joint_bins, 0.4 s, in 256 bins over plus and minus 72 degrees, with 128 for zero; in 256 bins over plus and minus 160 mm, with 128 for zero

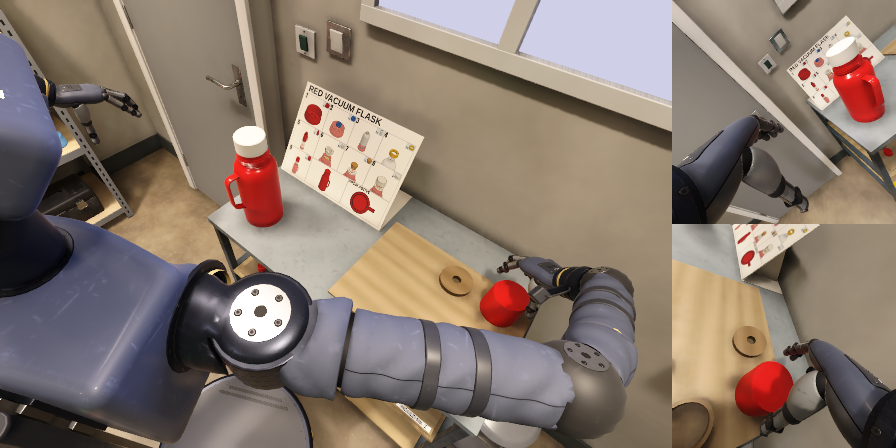R joints 92 89 -120 61 145 -51 -77, 412 -666 115, 0 0 -100, 92 40 0, 96, tips 15 -12 123, 24 106 124, 6 106 125, -10 40 66, -21 39 59. L joints 22 60 3 106 83 -73 -18, 529 361 291, 21 -15 -97, -79 55 -26, 96, tips 15 12 123, 21 -106 124, 4 -106 125, -13 -107 122, -28 -104 102. Torso joints 791. Camera -62 -322 817, 62 12 -78, 23 -97 3

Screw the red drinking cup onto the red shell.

125 126 126 126 134 130 124 255 128 128 128 128 128 128 128 128 128 128 128 128 128 128 128 128 128 128 128 128 128 128 255 128 128 128 128 128 128 128 128 128 128 128 128 128 128 128 128
